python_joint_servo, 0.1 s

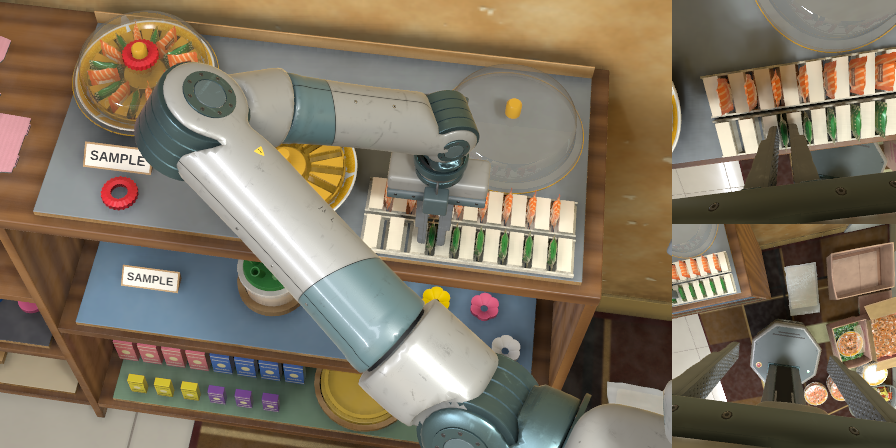R joints 114 5 -67 110 -59 103 -66, 356 65 1145, 0 0 -100, 0 -100 0, 128. L joints -24 113 7 132 94 -62 67, 399 436 857, 0 0 -100, 34 -94 0, 15. Torso joints 609. Base. Camera -352 167 2213, 44 25 -86, 47 -88 -1
right.servo_j([1.984, 0.086, -1.178, 1.926, -1.023, 1.792, -1.156])
right.gripper.move(0.128)
left.servo_j([-0.423, 1.973, 0.119, 2.306, 1.634, -1.082, 1.173])
left.gripper.move(0.015)
torso.move(0.609)
base.move(0.000, 0.000, 0.000)

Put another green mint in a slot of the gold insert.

left.servo_j([-0.423, 1.973, 0.120, 2.305, 1.637, -1.082, 1.171])
left.gripper.move(0.012)
